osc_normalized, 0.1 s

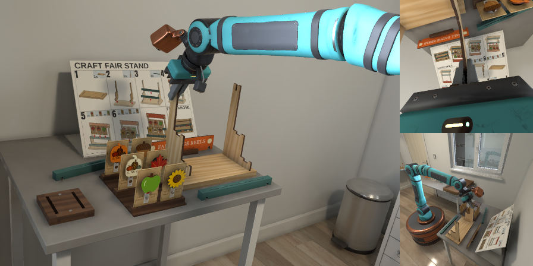R 760 345 234, 53 21 -82, -37 93 0, 6. Camera -310 552 518, 91 -25 -33, -22 -97 13

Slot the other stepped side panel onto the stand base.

[0.000, 0.000, 0.000, 0.000, 0.000, 0.000, 1.00]
